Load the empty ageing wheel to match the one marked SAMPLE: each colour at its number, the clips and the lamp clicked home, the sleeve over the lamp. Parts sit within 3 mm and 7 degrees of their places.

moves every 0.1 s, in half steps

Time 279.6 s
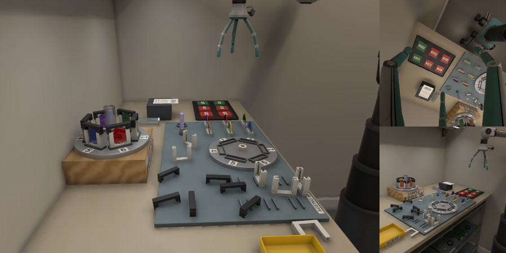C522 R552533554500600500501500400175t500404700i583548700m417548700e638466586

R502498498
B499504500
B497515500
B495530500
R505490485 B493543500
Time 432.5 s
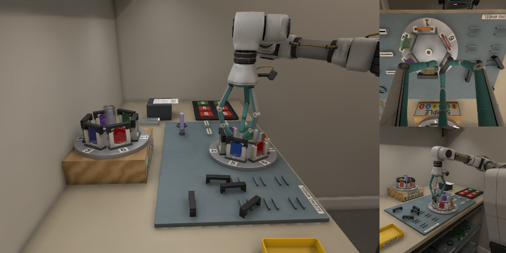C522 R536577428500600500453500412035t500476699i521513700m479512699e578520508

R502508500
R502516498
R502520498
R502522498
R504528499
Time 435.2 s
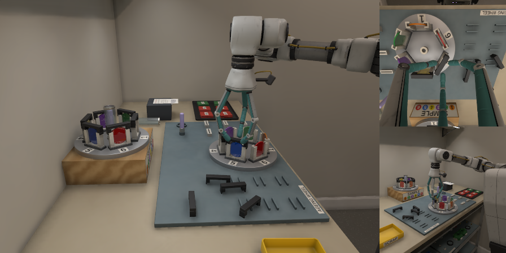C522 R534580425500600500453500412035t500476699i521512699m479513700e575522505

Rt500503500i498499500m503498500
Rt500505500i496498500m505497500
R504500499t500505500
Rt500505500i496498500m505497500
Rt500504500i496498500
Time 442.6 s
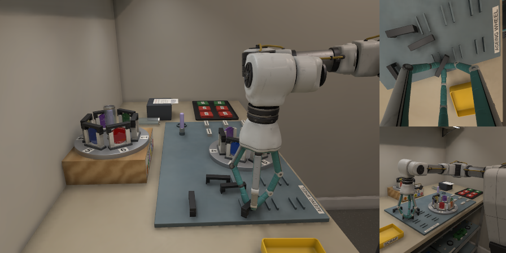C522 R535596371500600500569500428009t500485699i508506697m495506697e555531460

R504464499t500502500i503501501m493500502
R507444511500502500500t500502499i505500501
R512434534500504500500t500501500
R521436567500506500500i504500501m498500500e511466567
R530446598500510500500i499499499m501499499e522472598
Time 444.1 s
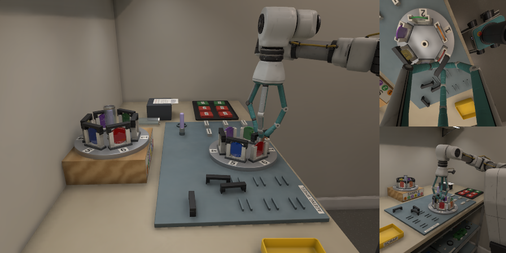C522 R552575423499600499555500416014t500484699i510508698m490508699e578521509

R509530521t500502499i501499500m499499500
hold
Rt500503499i499498499m500497499
Rt500505499i497497499m502497499
Ri496496499m504496499
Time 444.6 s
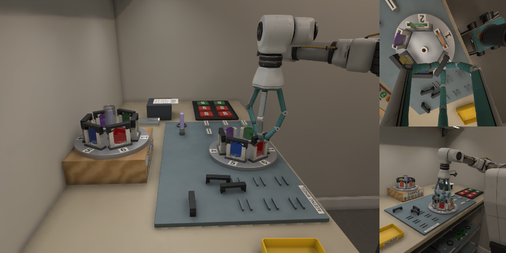C522 R553579426500600499554499416015t500484699i511508698m490508698e580523511

Rt500507498i495496498m505496498
Rt500506499i497496499m503496499
R503500495503500503500t500504499i499498500m501498499
R503502495506500507500t500503499i501498500m500498500
R503506495i501499500m499499500
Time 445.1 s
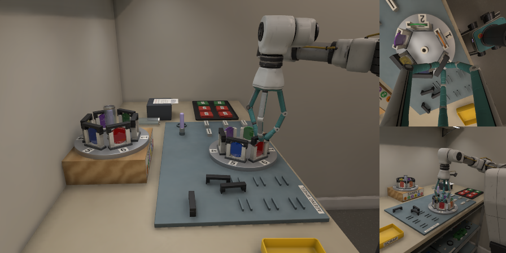C522 R553579425499600500554501416015t500484700i510508699m490508699e580523511

R503508495t500502499i501499500m499499500
R502512498502500502500i501499500m498499500
R502512498
Rm500498500
Rt500504499i498498499m502497499
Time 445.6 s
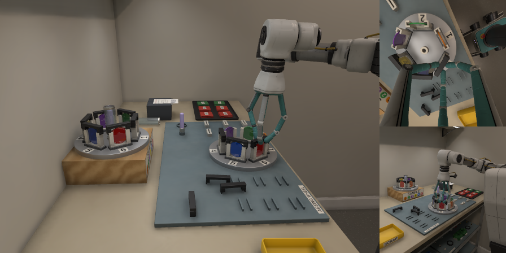C522 R553581425497600502554503416016t500484699i511508699m489508699e579524510

Rt500505499i497497499m503497499
hold
Ri498497499m502497499
R503500497t500504499i500498500m500498500
Rt500502500i500499500m500499500
Rt500501500i499500500m501500500
Rt500499500i501500500m499500500
Rt500498500i502501500m498501500
Rt500497500i503501500m497501500
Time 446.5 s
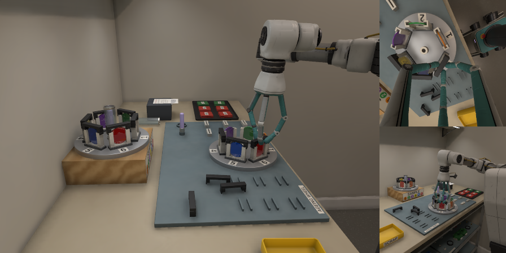C522 R553582425497600502554504416017t500483700i511508698m489508699e579524510

Rt500497500i503502500m497502500
Rt500494499i507503500m492504500
Rt500495500i507503501
Ri506502501m494502501
Rm497500501
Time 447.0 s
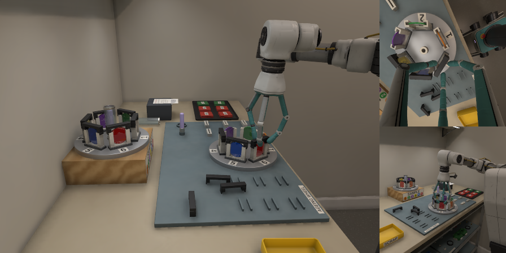C522 R553582425497600502554503416034t500476700i519512699m480513699e579524510

R502494500i502500500
R502486500
R502478498
R502472498
R500474500
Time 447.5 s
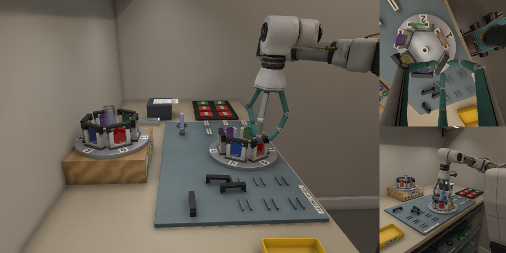C522 R553579425497600502554504416035t500476700i521512699m479512700e579523510

R497478505500500498500
R492486512497502497500
R490492519
R490496519497502497500
hold
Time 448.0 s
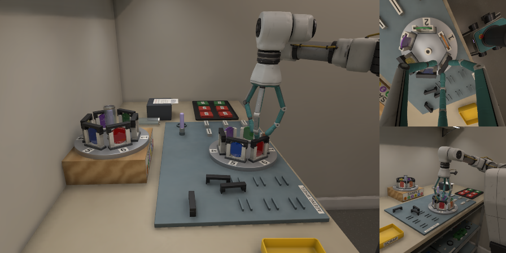C522 R551577428499600501553501415035t500476700i521512699m479512700e581522512

R497498505
hold
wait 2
R502504498
R502510498
R502516498
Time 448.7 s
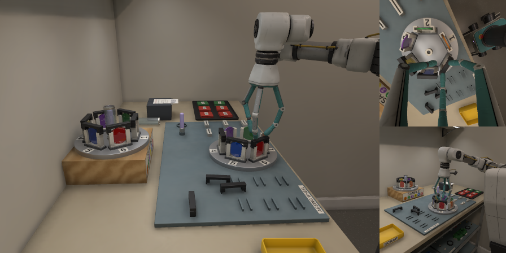C522 R551577429499600500553501415035t500476700i521512699m479512700e582523512

R502520498
R503522497
R503528497
Rm499501501
Ri499502502
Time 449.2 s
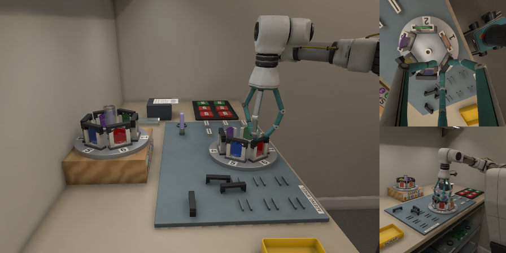C522 R551579428499600500553500415034t500476700i522510697m480510698e582524513

Ri499503503m498503502
R502520500m498503503
R502500500i499503504e503494503
R502480500i499504504m497504503e503484503
R502480500
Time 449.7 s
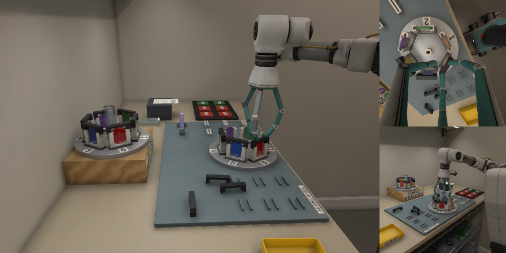C522 R551578429500600500553500415035t500476700i521512700m479512700e582523513

Rm498502502
Ri500499499m501499499
R504494499m502498499
Ri500498499
Ri501499499
hold
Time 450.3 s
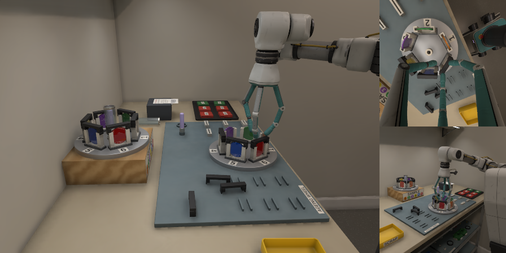C522 R551577429499600500553501415036t500476700i521513700m479513700e582522513

R502498498
R505498493
R508498488
R512498481
R516498478
R514504480
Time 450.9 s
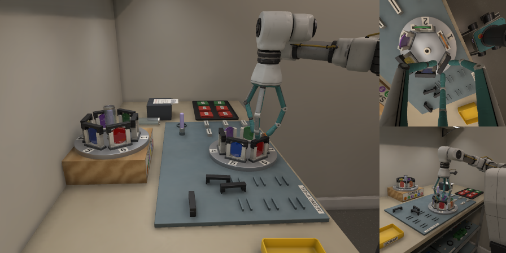C522 R552577427499600501553501415036t500476700i521512700m479513700e581521511

R509512486
R505520493
R503524495
R503520497
hold
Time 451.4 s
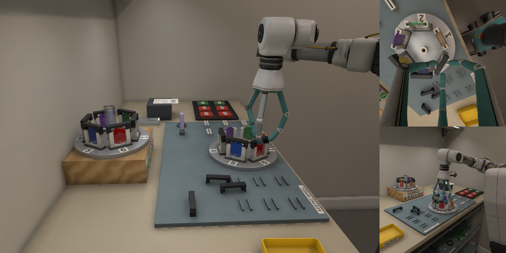C522 R553580425500600500553501415036t500476700i521512700m479513700e580523511

R502504500t500505500i496497500m505497500
hold
R502500500t500505500i496498500m505497500
R502500498t500505500i495498500m504497500
Rt500504499i495497499m506496498
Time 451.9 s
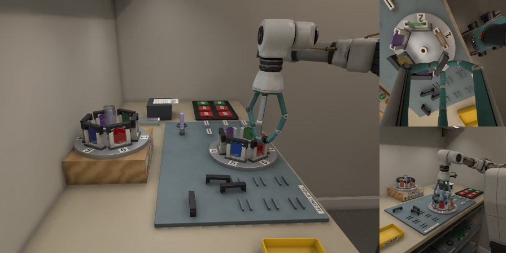C522 R553581425499600500553501415024t500482700i517510699m485509700e580524511

Rt500514495i482490494m518489493
Rt500502499i499499499m502498499
Rt500508498i494496498m506495498
Rt500513496i492492496m510491496
Ri490491496m511490495
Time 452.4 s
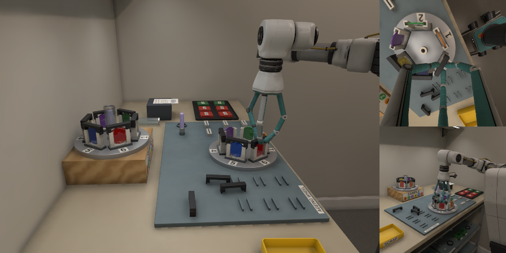C522 R553581425499600500553501415013t500485699i509507698m491507698e580524511

R502496498t500511497i494492497m508491496
R502492498t500508498i498494499m503492498
Rt500506498i501496500m500494499
Rt500505499i503497501m498495500
Rt500504499i504498500m497497500
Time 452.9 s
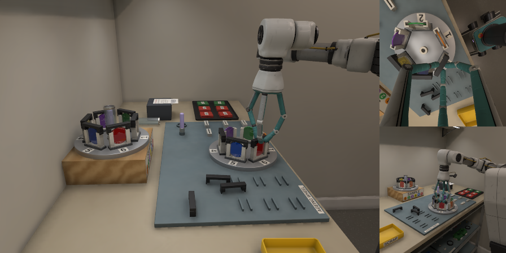C522 R553581425499600500553501415013t500484699i510507698m491507698e580524511

Rt500504499i503499500m498498500
Rt500503499i503500500m498499500
Rt500504499i503499501m498498500
Rt500507498i500497500m500496499
Rt500508498i497495499m503494499
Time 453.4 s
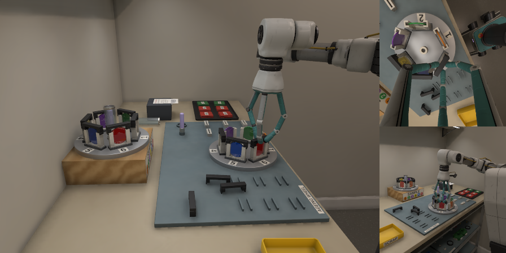C522 R553581425499600500553501415016t500483699i512508699m489507699e580524511

R503500497
R503502497502500502500t500505498i499496499m502496499
Rt500502500i500499500m500499500
Rt500499500i501501500m499501500
Rt500499500i502501500m498501500
R504498499t500498500i502501500m497501500
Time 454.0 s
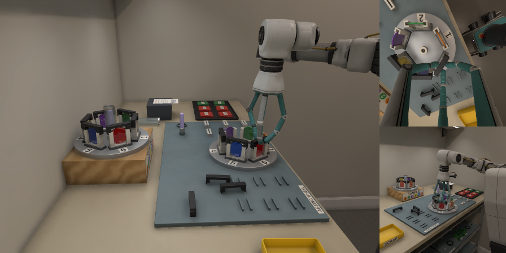C522 R553581425499600501553502415017t500482700i512508699m489508699e580524510

Rt500498500i503501500m497501500
Rt500495500i505503500m494503500
Rt500495500i507504500m493504500
Ri506503501m493503501
hold
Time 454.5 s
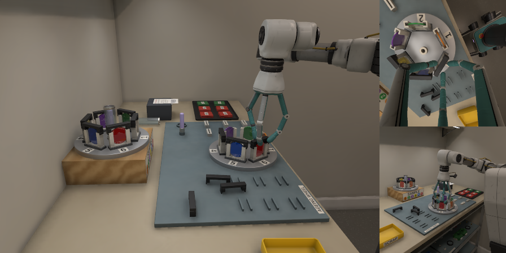C522 R553581425499600501553502415032t500476700i519512699m481512699e580524510

hold
Rm499500500
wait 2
R502478498
R502454498
R499432494
R495424487500496500500t500498500i501501500m499501500e494454493
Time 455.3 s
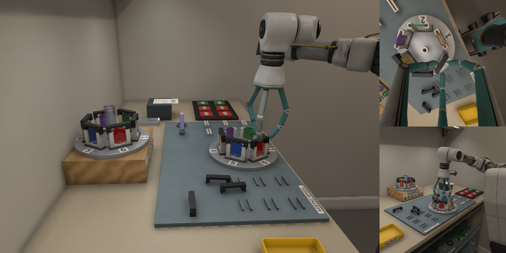C522 R553576425499600501553502415035t500476700i521512700m479512700e579521510

R474438469500484500500e482448475
R455460447500470500500t500499500e468456456
R434490427500458500500i501500500e452480435
R421514415500450500500
R416528408500446500500
